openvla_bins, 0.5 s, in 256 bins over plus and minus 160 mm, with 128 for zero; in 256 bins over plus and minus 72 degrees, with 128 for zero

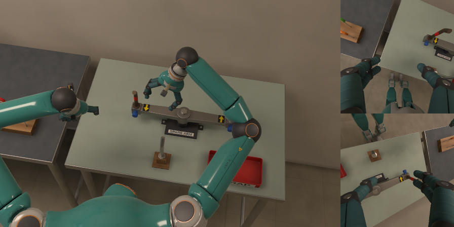R -40 -50 1388, -39 53 75, -85 -51 -9, 79, tips 0 -53 145, 12 43 146, -12 43 146. L -314 3 1353, -2 19 98, 99 -12 4, 80, tips 0 53 146, 12 -44 147, -12 -44 147. Base. Camera 1454, 3 -53 -85

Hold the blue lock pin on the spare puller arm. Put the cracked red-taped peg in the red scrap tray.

129 119 140 117 126 166 93 128 139 128 128 119 128 128 119 128 163 133 161 153 129 126 97 128 117 128 128 137 128 128 137 128 128 128 128
